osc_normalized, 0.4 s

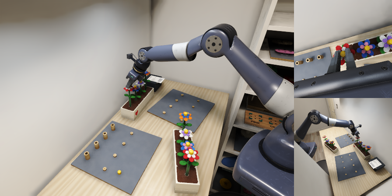R 789 138 219, 47 18 -86, 36 -93 0, 15. Base. Camera 86 654 733, 60 -56 -57, -68 -73 -1

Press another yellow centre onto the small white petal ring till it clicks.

[0.001, 0.003, 0.001, 0.000, 0.000, 0.000, 0.91, 0.000, 0.000, 0.000]
